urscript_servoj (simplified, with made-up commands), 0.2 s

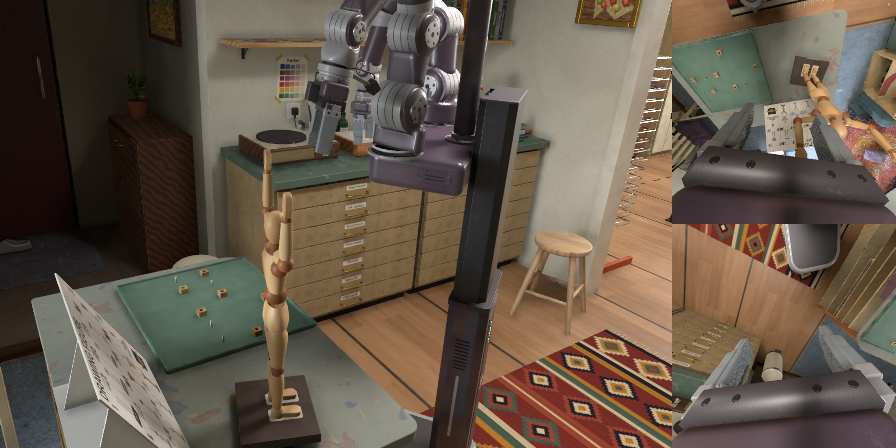R joints 20 3 36 121 0 20 -20, 305 -278 359, 0 0 -100, 0 100 0, 94. L joints 71 -11 -1 143 6 37 -40, 152 418 515, 13 19 -97, -58 81 8, 80. Torso joints 978. Base. Camera -294 1412 799, 35 -86 -39, -92 -39 4
right: servoj([0.3477, 0.0557, 0.6230, 2.1157, 0.0010, 0.3457, -0.3483])
right: rq_move(0)
left: servoj([1.2429, -0.1941, -0.0147, 2.4902, 0.0981, 0.6387, -0.7030])
left: rq_move(37)
set_torso([0.978])
set_base([0.000, 0.000, 0.0000])

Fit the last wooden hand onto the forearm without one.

right: servoj([0.3464, 0.0552, 0.6229, 2.1161, 0.0035, 0.3461, -0.3496])
left: servoj([1.2264, -0.2569, -0.0214, 2.5389, 0.0873, 0.6726, -0.6765])
set_base([0.000, 0.000, 0.0001])
